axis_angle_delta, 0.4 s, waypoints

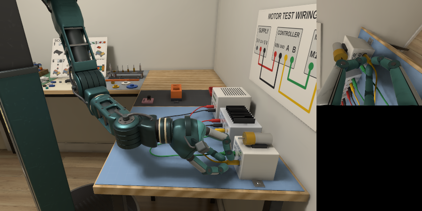R 176 -592 43, 59 -54 -60, -33 52 -79, 14, tips 0 -16 152, 13 7 152, -13 8 152. Base. Camera -211 -781 364, 63 68 -39, 72 -69 -3

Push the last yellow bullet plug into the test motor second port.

position: -1.2 1.9 2.8; rotation: -0.02 0.25 -0.97 2.1; gripper: 3.9; thumb: 0.0 -1.3 0.0; index: 1.3 0.8 0.1; middle: -1.3 0.8 0.1
base: 0.0 0.0 0.0
